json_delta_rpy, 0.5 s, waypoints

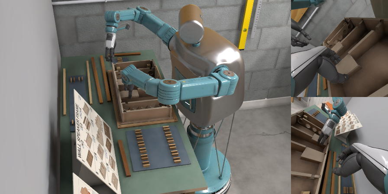R 423 -331 172, 0 0 -100, 64 77 0, 22, tips 15 28 125, 21 65 126, 4 65 125. L 413 -135 58, 3 -2 -100, 28 96 -1, 49, tips 15 -15 124, 21 -79 125, 4 -80 125. Base. Camera 1039 1253 1197, -37 -70 -61, -89 46 1

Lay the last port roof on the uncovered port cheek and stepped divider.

{"right": {"position": {"x": 0.1, "y": 0.2, "z": 0.0}, "thumb": {"thumb_x": 0.1, "thumb_y": 0.0, "thumb_z": 0.0}, "index": {"index_x": 0.0, "index_y": 0.2, "index_z": 0.0}, "middle": {"middle_x": 0.0, "middle_y": 0.2, "middle_z": 0.0}}, "left": {"position": {"x": -0.3, "y": -0.2, "z": -1.3}, "rotation": {"roll": 0.3, "pitch": 0.8, "yaw": 0.0}, "grip": 0.54, "thumb": {"thumb_x": -0.2, "thumb_y": 1.2, "thumb_z": 0.0}, "index": {"index_x": 0.0, "index_y": -1.0, "index_z": 0.0}, "middle": {"middle_x": 0.0, "middle_y": -1.0, "middle_z": -0.1}}}
